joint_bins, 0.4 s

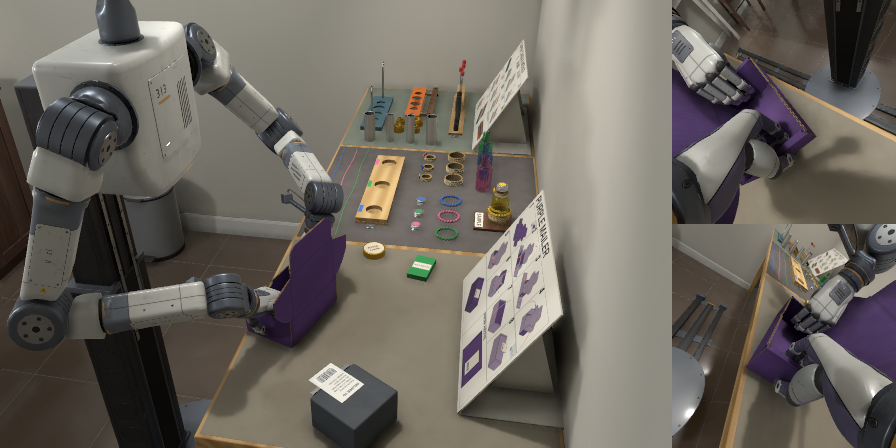R joints -22 16 -19 116 43 -62 -57, 287 -64 851, 5 12 -99, 32 94 13, 16, tips 16 37 122, 21 68 125, 4 69 125, -12 68 121, -28 66 110. L joints 26 34 -63 105 56 -78 -58, 344 105 854, 10 28 -95, 41 86 30, 4, tips 17 -37 124, 22 -57 124, 4 -56 123, -12 -54 120, -27 -60 109. Torso joints 861. Base. Camera 675 -1061 1765, -19 83 -53, 98 20 -3

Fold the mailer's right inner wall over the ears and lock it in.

123 134 133 122 160 146 107 0 128 130 127 128 126 128 128 127 128 128 128 128 128 126 127 128 128 128 128 128 128 128 0 128 128 128 128 128 128 128 128 128 128 128 128 128 128 128 128 128 128 128
